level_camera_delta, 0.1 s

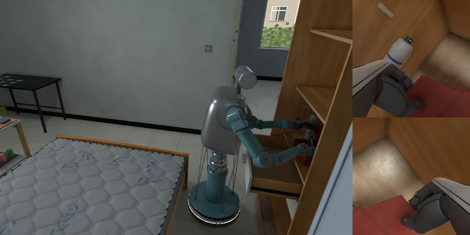R 1027 812 1200, 86 17 48, 49 -1 -87, 4, tips 15 35 124, 21 53 124, 4 54 125. L 1078 814 1511, 80 18 -57, -58 1 -81, 10, tips 15 -33 123, 21 -58 125, 4 -58 125. Base. Camera 1118, 1 44 90, 100 -1 0

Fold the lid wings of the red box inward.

R495500503500502500496t501511496i499495498m500496498 L494500500500499500490t501491498i500506498m500503499 B500500500
